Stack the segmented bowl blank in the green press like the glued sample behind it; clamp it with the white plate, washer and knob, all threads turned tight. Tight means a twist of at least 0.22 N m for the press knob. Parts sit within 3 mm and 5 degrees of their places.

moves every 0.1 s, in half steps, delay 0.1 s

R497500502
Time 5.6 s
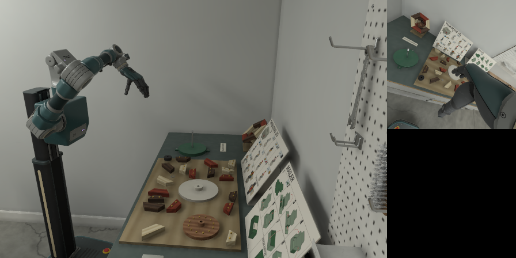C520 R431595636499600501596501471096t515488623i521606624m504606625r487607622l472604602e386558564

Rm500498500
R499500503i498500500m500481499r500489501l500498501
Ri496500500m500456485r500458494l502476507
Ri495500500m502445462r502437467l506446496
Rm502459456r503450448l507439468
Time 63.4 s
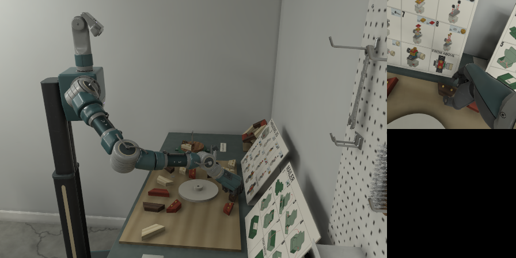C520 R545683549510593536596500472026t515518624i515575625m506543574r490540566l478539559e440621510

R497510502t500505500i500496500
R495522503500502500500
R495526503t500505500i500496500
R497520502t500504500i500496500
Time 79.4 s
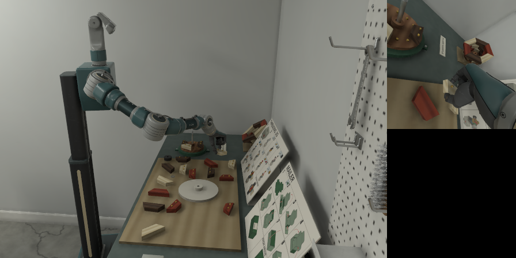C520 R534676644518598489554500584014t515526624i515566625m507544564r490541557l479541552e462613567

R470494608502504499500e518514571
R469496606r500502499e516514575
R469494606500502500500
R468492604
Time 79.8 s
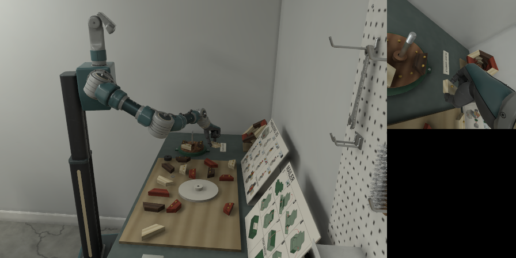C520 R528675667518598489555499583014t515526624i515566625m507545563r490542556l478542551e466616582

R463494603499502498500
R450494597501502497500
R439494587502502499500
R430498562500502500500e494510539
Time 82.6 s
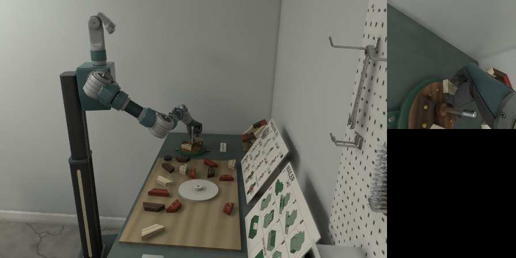C520 R504681697518598487559500581014t515526624i515566625m507545563r490543556l478542551e463626603

R498506501
R498506501
R497508502
R496508500
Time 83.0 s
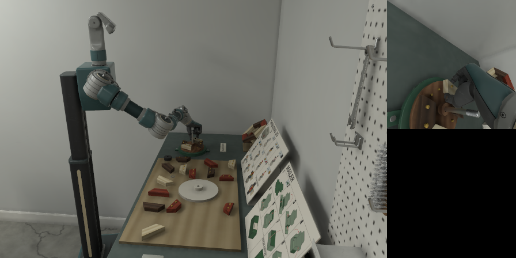C520 R504683697518597487559500581014t515526624i515566625m507545563r490543556l478542551e462626603

R498506501
R498504501
hold
hold
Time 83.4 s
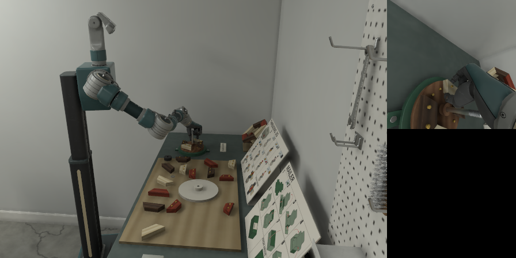C520 R504684697518597487559500581014t515526624i515566625m507545563r490543556l478542551e462627603

hold
R498502501t501507499i501493499
Rt501500500i500499500
Rt500499500i500501500
Rt500499500i500501500
Rt500498500i500502500
Rt500497500i500503500
Rt500494500i500506500m500499504r500498504l501498502
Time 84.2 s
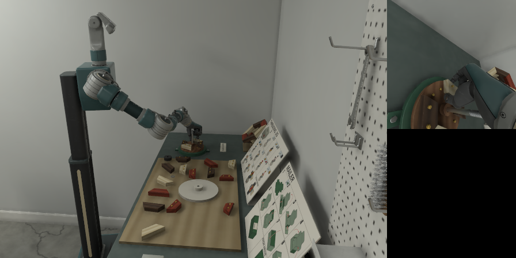C520 R504685697518597487559500581018t515524624i515568625m507545563r490543556l478542551e462627603

Rt500496500i500506500m500499506r500499504l501497503
Rt500497500m500500507r500498507l500498505
Rm500500506
R498490504m500500505r500500503l500500503
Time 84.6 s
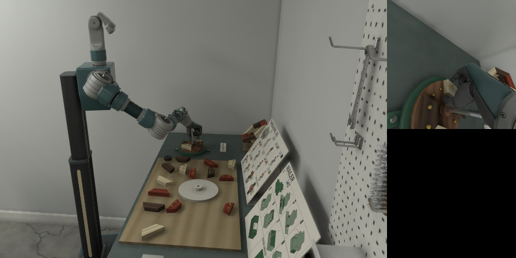C520 R504684697518597487559500581025t515519624i515574625m507544568r490541560l479539554e462627603

R500476507500504500500m500500504r500500502
R514464503500508500500r500500502l501500502
R538458493500512500500e518472506
R565462479500514500500r500500502l501500502
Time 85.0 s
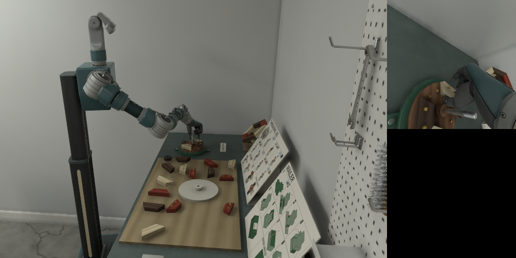C520 R505680697518598486561500579026t515518624i515575625m507544574r490541564l478539558e463625604

R583474463500516500500l500500501
R588484448500520500500l500500501
R582486435500522500500
R567490423499522498500
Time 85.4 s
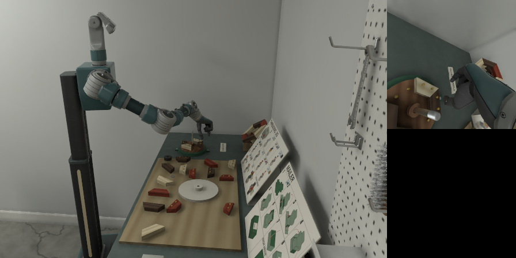C520 R522674689515598484571500571026t515518624i515575625m507544574r490541566l479539559e466620603

R551494412499524498500e505490455
R535496401500524500500e501494441
R518498397500524500500e493500431
R507502394500524500500e486502429
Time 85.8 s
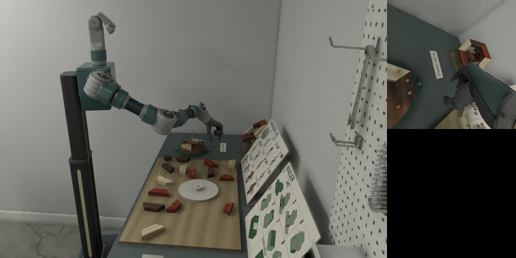C520 R534673670512598482582500557026t515518624i515575625m507544574r490541566l479539560e467618593

R503502395500524500500e484500428
R503502395500524500500
R504502396500524500500
R503502395500524500500
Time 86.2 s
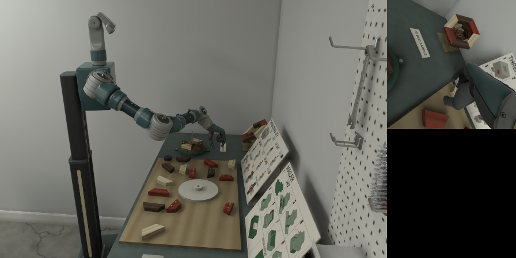C520 R535673646509598480591500541026t515518624i515575625m507544574r490541566l479539560e463618577

R503502395500524500500
R503502395500524500500e476490442
R503502395500524500500e476488446
R503502395498524501500e476486449
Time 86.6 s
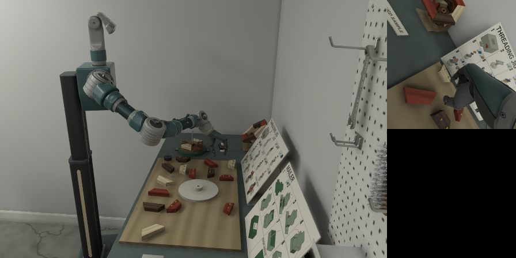C520 R536674623505598480597500524026t515518624i515575625m507544574r490541566l479539560e457617563

R503504395498524501500
R505502394500524500500
R503502395500524500500
R503502395500524500500
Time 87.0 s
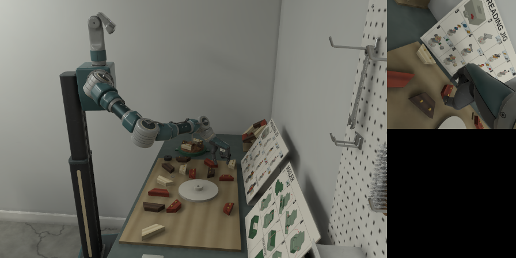C520 R537675599501598479600500506026t515518624i515575625m507544574r490541566l479539560e451615552

R503502395500522500500
R504502392500522500500e479480466
R502502393500520500500
R503502395500520500500
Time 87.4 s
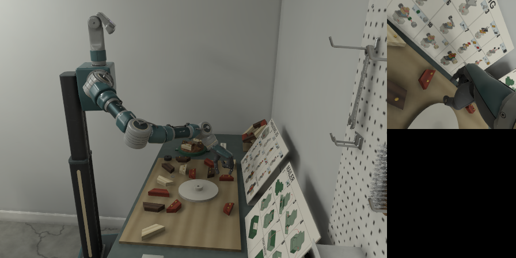C520 R538675575497598479599500489026t515518624i515575625m507544574r490541566l479539560e445612544

R503502395499520498500
R503504395499518498500
R503504395500516500500
R503508402500514500500
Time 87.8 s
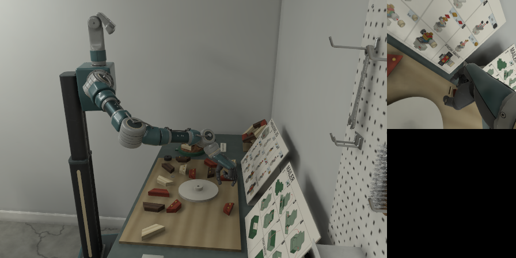C520 R538676552495598480597500474026t515518624i515575625m507544574r490541566l479539560e441609539

R500518413500512500500e499494498
R499524437499510498500
R499526465499508498500
R497522488
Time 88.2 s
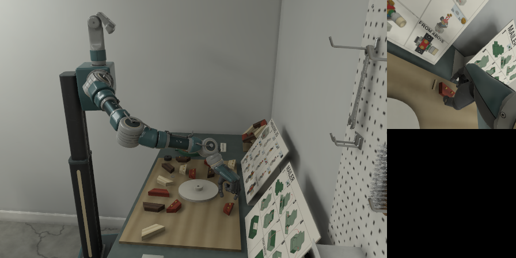C520 R539680532493598481594500465026t515518624i515575625m507544574r490541566l479539560e440608538

R498510497
hold
hold
hold
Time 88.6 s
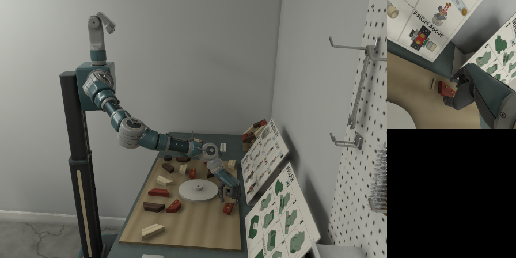C520 R539683530493598481593500464026t515518624i515575625m507544574r490541566l479539560e441609539

hold
hold
R496496505
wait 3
R497510502t500504500i500495500
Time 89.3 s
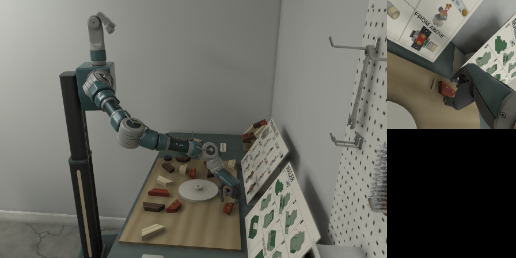C520 R539683531493598481593500464026t515518624i515575625m507544574r490541566l479539560e440609539

R496522505
R496524505t500504500i500495500
R498518504t500504500i500495500
R497510502i500495500
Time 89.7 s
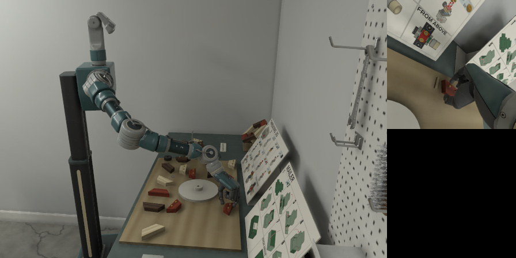C520 R539687531493598481593500464020t515522624i515571625m507544574r490541566l479539560e441611540

R497504502t500503500i500495500
Rt500504500i500499500
Rt501503499i501496499
Rt501509498i502490497m500500498r500500497l500501498
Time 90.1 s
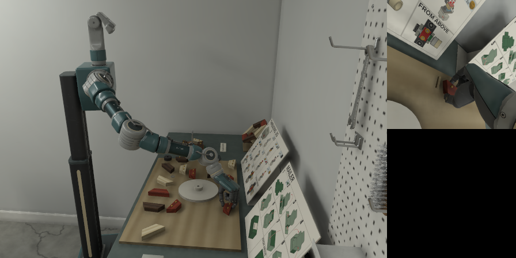C520 R539689531493598481593500464016t515524624i515567626m507544574r490541566l479539560e441612541

Rt501514496i502484495m500500497l501500497
R498496504m500500497r500500497l501500497
R498482504498498501500t501515496m500500497r500500497l501501497
R495464508498494501500m500500497r500500497l501500498
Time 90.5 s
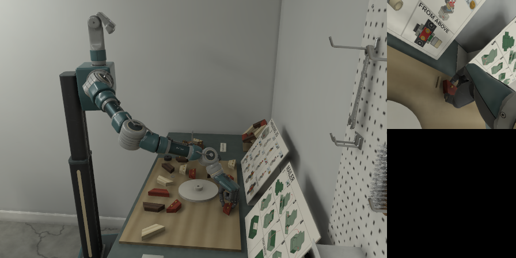C520 R539689531493598481593500464014t515526624i515566625m507544571r490541563l479539557e441612541

R486448523500486500500t501514497m500500497r500500497l500500498
R477442543500478500500m500500497r500500497l500500498
R465458569500472500500
R458478592500468500500m500500497r500501497l500501498
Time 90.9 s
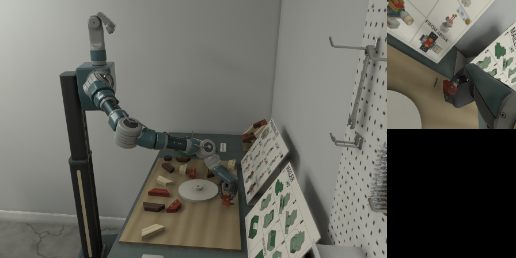C520 R537679536494598480596500473014t515526624i515566625m507544568r490541560l479540554e437607536

R454490601500466500500e479488482
R452494601500466500500m500500497l500501498e483488484
R452496601500464500500m500501498r499501499
R452496598500462500500
